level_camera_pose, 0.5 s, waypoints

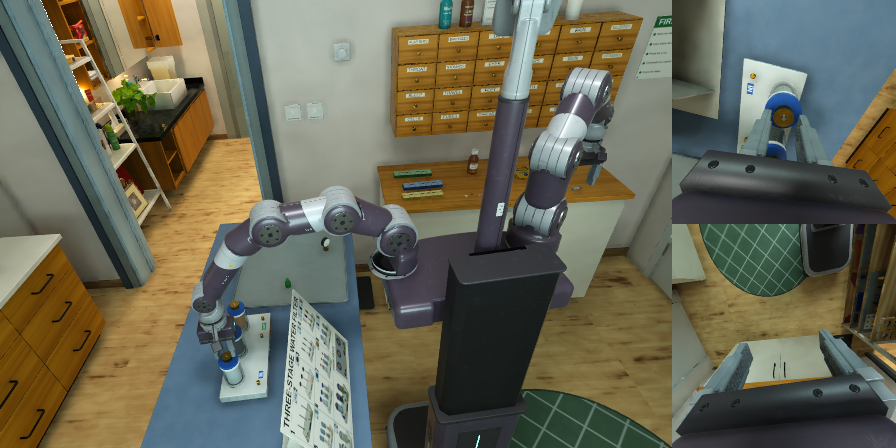R 716 684 1096, 0 100 0, -99 0 -10, 94. L -377 946 703, 0 100 0, -99 0 -14, 35. Base. Camera 1111, -4 59 81, 100 6 0
R679671524500600500401500490094 L406736426500600500401500486035 B500500500

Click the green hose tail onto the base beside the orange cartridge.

L410732440499600492401500512032
